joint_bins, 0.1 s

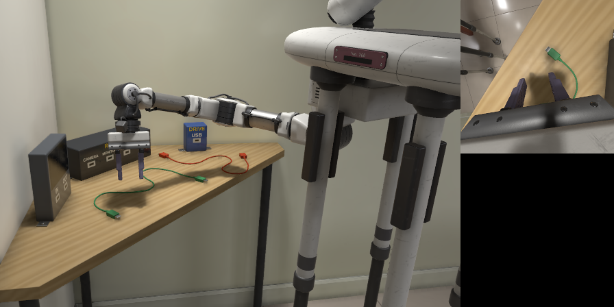R joints -18 89 -75 83 -76 95 -59, 474 514 95, -32 10 -94, 30 95 0, 46. Torso joints 582. Base. Camera -597 885 559, 79 -52 -33, -53 -84 4

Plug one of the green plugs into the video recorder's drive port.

119 128 127 114 128 132 109 106 128 128 128 128
